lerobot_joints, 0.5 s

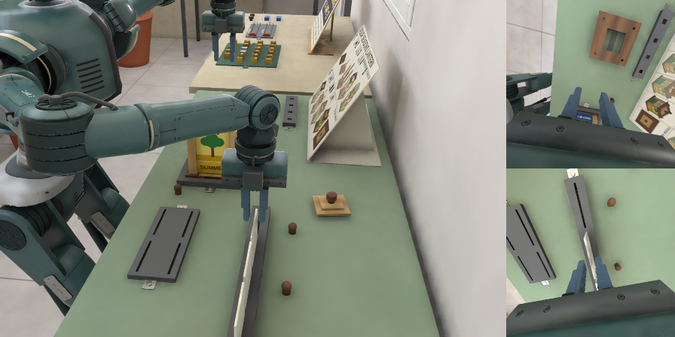R joints 99 49 -102 94 -85 84 -46, 493 -259 112, 0 0 -100, 100 1 0, 18. L joints 120 79 -102 123 -75 102 -45, 342 336 215, 0 0 -100, 100 1 0, 34. Torso joints 405. Base. Camera 564 -963 621, -9 86 -51, 99 11 1
{"right_j1.pos": 98.8, "right_j2.pos": 49.5, "right_j3.pos": -102.2, "right_j4.pos": 94.3, "right_j5.pos": -84.6, "right_j6.pos": 84.0, "right_j7.pos": -46.4, "right_grip.pos": 16, "left_j1.pos": 120.2, "left_j2.pos": 78.6, "left_j3.pos": -101.8, "left_j4.pos": 122.7, "left_j5.pos": -75.3, "left_j6.pos": 101.8, "left_j7.pos": -44.6, "left_grip.pos": 31, "t1.pos": 404.7, "forward.pos": 0.0, "left.pos": 0.0, "turn_left.pos": 0.0}

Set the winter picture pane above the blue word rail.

{"right_j1.pos": 96.1, "right_j2.pos": 49.5, "right_j3.pos": -103.0, "right_j4.pos": 94.4, "right_j5.pos": -86.6, "right_j6.pos": 81.2, "right_j7.pos": -45.7, "right_grip.pos": 0, "left_j1.pos": 120.2, "left_j2.pos": 78.6, "left_j3.pos": -101.8, "left_j4.pos": 122.7, "left_j5.pos": -75.3, "left_j6.pos": 101.8, "left_j7.pos": -44.6, "left_grip.pos": 31, "t1.pos": 404.7, "forward.pos": 0.0, "left.pos": 0.0, "turn_left.pos": 0.0}
